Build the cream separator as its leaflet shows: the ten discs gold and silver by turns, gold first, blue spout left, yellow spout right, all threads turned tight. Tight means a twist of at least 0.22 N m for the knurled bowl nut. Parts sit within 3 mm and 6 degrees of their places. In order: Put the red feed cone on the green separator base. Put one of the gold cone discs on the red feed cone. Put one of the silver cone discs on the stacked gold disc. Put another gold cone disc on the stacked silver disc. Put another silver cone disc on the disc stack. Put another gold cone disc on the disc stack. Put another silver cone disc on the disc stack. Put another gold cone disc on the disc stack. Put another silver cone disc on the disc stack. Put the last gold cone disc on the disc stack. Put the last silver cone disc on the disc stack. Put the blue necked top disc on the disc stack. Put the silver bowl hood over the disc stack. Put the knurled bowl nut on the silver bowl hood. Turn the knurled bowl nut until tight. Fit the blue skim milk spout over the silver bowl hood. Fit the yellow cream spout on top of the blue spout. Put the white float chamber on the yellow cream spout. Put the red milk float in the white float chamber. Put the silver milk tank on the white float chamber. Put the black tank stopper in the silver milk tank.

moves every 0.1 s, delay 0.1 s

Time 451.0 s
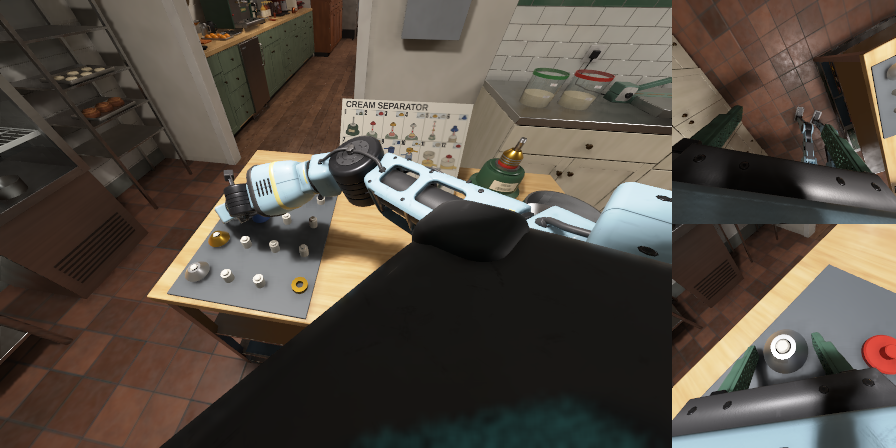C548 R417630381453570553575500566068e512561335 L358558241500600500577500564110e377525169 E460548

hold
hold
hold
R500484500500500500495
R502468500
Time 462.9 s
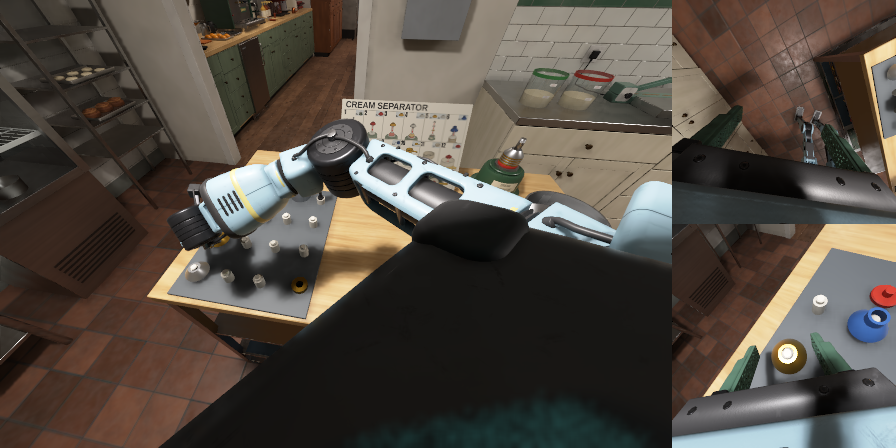C548 R412620354464571560585499552073e503552331 L358559241500600500577500564110e377525170 E460548

hold
hold
hold
hold
R501509500
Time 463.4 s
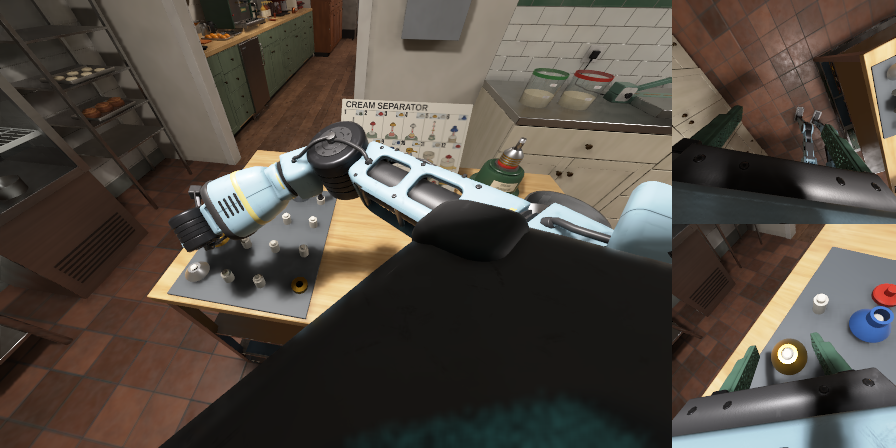C548 R412621354463571560585500552073e503553331 L358559241500600500577500564110e377525170 E460548

R501519500
R501522500
R500517500
R500511500
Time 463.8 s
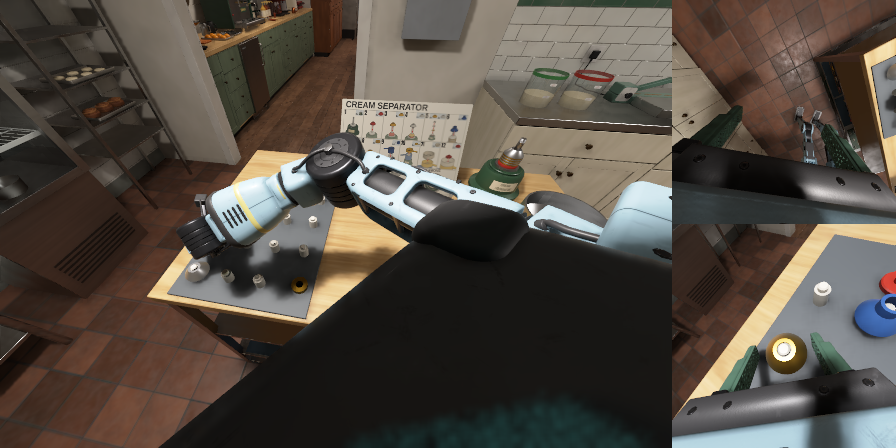C548 R413629354463571560585500552073e503557330 L358559241500600500577500564110e377525169 E460548

R500506499500500500482
hold
R500501500
hold
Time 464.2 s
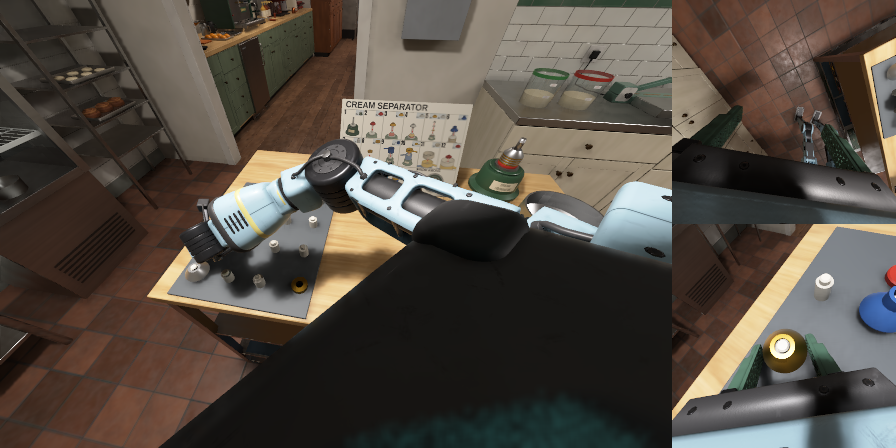C548 R413631354463571561585500552058e502559329 L358559241500600500577500564110e377525170 E460548

hold
R500500500500500500495
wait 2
R500486500
R502471501
R510462504500502500500e511473512
R521464506500504500500e518472516
